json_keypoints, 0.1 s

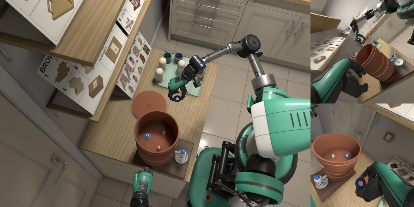R 457 -133 346, -18 22 -96, 92 38 -9, 18, tips 15 24 124, 15 69 125, 6 45 63, -10 43 56, -22 42 51. L 485 298 388, 19 -25 -95, -4 97 -26, 24, tips 15 -27 124, 23 -67 125, 6 -66 125, -10 -40 66, -22 -40 59. Base. Camera 382 484 1556, 13 -42 -90, -96 -29 0
{"right": {"points": [478.5, -159.6, 461.5, 439.1, -140.4, 348.2, 474.1, -126.0, 344.8], "thumb": [15.4, 24.2, 124.2], "index": [14.9, 69.0, 125.3], "middle": [6.4, 45.3, 62.6], "ring": [-10.1, 43.2, 55.6], "little": [-21.9, 41.6, 50.6]}, "left": {"points": [462.4, 327.3, 502.3, 484.3, 319.2, 382.5, 485.9, 276.5, 393.9], "thumb": [14.8, -27.3, 124.0], "index": [23.4, -66.7, 125.2], "middle": [6.2, -66.1, 125.4], "ring": [-10.1, -40.1, 65.9], "little": [-21.7, -39.6, 59.0]}, "base": [0.0, 0.0, 0.000]}

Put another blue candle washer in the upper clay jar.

{"right": {"points": [485.5, -105.6, 484.0, 451.6, -84.0, 370.3, 472.8, -75.3, 368.0], "thumb": [16.3, 37.7, 121.0], "index": [16.6, 55.3, 122.2], "middle": [6.4, 45.4, 62.5], "ring": [-10.2, 43.5, 55.5], "little": [-21.5, 41.6, 50.5]}, "left": {"points": [462.2, 327.6, 502.5, 484.0, 319.1, 382.8, 485.6, 276.9, 394.1], "thumb": [15.0, -28.0, 124.0], "index": [23.4, -66.6, 125.2], "middle": [6.1, -66.1, 125.4], "ring": [-10.2, -40.2, 66.0], "little": [-21.0, -39.7, 58.5]}, "base": [0.0, -0.1, 0.000]}
